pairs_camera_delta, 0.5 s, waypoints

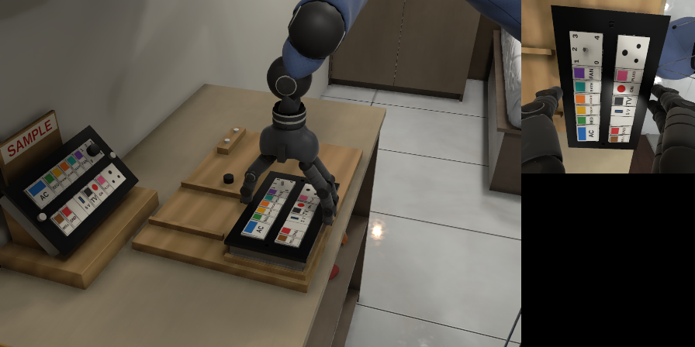R 55 59 1053, 2 85 53, 94 16 -30, 150, tips 0 -89 176, 15 83 179, -15 83 179. Base. Camera 697, -1 -84 -54

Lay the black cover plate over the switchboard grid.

position x=+0 y=+0 z=+0 rotation rx=-0.1 ry=+0.2 rz=-0.3 grip=+2 thumb thumb_x=+0 thumb_y=-6 thumb_z=-1 index index_x=+0 index_y=+10 index_z=-1 middle middle_x=+0 middle_y=+10 middle_z=-1 | base forward=+0 left=+0 turn_left=+0.0
